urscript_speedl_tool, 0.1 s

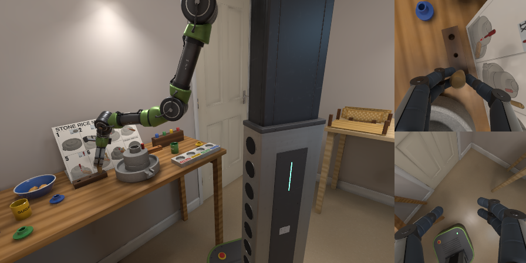R 482 262 1253, 4 86 50, 100 1 -8, 64, tips 0 -41 145, 12 40 147, -12 40 146. L -527 427 881, -26 94 -21, -42 8 91, 16, tips 0 16 145, 12 -17 146, -12 -17 146. Base. Camera 511, -2 31 95, 100 6 0

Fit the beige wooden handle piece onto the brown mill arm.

speedl(in_tool([0.000, 0.000, 0.000, 0.00, 0.00, 0.00]), a=5) # right
rq_move(126) # right
set_thumb([0.000, 0.000, 0.000]) # right
set_index([0.000, 0.000, 0.000]) # right
set_middle([0.000, 0.000, 0.000]) # right
speedl(in_tool([0.017, -0.005, -0.054, 0.00, 0.00, 0.00]), a=5) # left
rq_move(253) # left
set_thumb([0.000, 0.000, 0.000]) # left
set_index([0.000, 0.000, 0.000]) # left
set_middle([0.000, 0.011, -0.010]) # left
set_base([0.000, 0.000, 0.00])
